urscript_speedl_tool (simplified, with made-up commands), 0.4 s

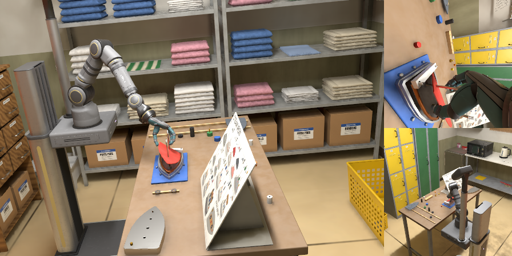R -179 632 1482, 1 82 -57, 100 -1 1, 46, tips 14 12 104, 18 67 105, 4 75 105. Base. Camera 728, -3 36 93, 100 9 0

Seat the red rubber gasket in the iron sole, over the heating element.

speedl(in_tool([0.001, 0.001, -0.001, 0.00, 0.00, 0.00]), a=5)
rq_move(74)
set_thumb([-0.006, -0.019, 0.000])
set_index([0.000, 0.015, 0.001])
set_middle([0.000, 0.000, 0.000])
set_base([0.000, 0.000, 0.000])
